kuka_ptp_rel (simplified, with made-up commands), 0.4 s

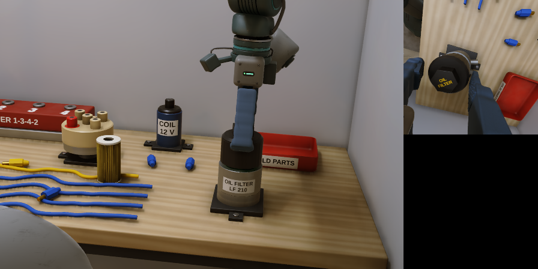R joints 23 52 78 1 50 67, 638 -251 114, -1 1 -100, 100 0 -1, 84. Torso joints 254. Camera -271 -270 429, 94 10 -33, 12 -99 4

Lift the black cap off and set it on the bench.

PTP_REL {A1 0.98, A2 -0.08, A3 0.18, A4 -0.39, A5 -0.21, A6 19.10}
GRIP(44.1)
